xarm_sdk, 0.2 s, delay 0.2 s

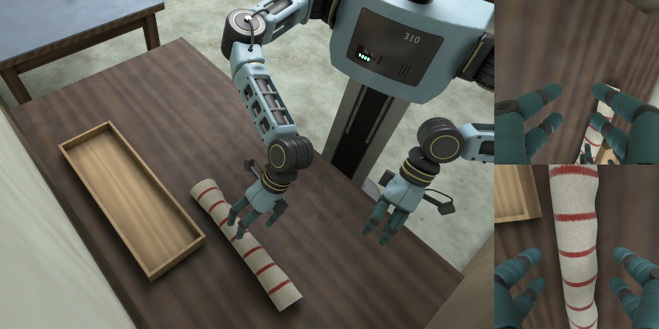R 597 -67 85, 32 -13 -94, -87 36 -34, 73, tips 19 -44 131, 19 45 131, -19 45 131, -19 -44 131. L 486 175 158, 45 -2 -89, 89 -1 45, 30, tips 19 23 131, 19 -23 131, -19 -23 131, -19 23 131. Base. Camera 927 102 818, -51 -30 -81, -56 83 5
right.set_servo_cartesian([596.8, -67.0, 84.5, -159.9, -0.2, -112.5])
right.set_gripper_position(552)
right.move_thumb(18.8, -44.0, 130.7)
right.move_index(18.6, 44.7, 131.2)
right.move_middle(-18.6, 44.7, 130.8)
right.move_ring(-18.6, -44.2, 131.2)
left.set_servo_cartesian([486.4, 175.2, 157.7, 153.3, 0.6, 89.1])
left.set_gripper_position(229)
left.move_thumb(18.5, 23.3, 130.8)
left.move_index(18.6, -23.0, 131.0)
left.move_middle(-18.6, -23.2, 130.8)
left.move_ring(-18.6, 23.2, 130.7)
base.move(0.0, 0.0, 0.0)

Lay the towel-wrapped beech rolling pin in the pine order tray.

right.set_servo_cartesian([596.8, -67.7, 84.5, -159.9, -0.1, -112.5])
right.set_gripper_position(550)
right.move_thumb(18.8, -44.0, 130.6)
right.move_index(18.6, 44.9, 131.2)
right.move_middle(-18.6, 44.5, 130.9)
right.move_ring(-18.6, -44.7, 131.0)
left.set_servo_cartesian([475.9, 184.1, 160.8, 154.9, 0.3, 90.2])
left.set_gripper_position(227)
left.move_thumb(18.5, 22.6, 130.8)
left.move_index(18.6, -23.3, 131.0)
left.move_middle(-18.6, -23.5, 130.9)
left.move_ring(-18.6, 23.9, 131.5)
base.move(-0.1, 0.0, 0.0)
